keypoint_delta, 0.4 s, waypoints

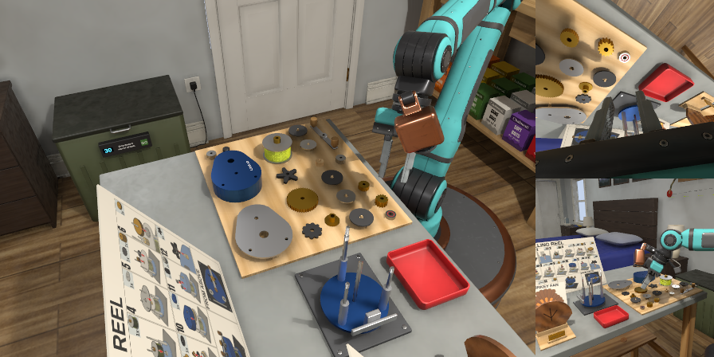R 224 540 610, -19 88 -44, 91 -1 -41, 32. Camera 1510, -3 66 75, 100 4 0

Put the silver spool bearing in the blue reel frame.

R481601528552448402561449452
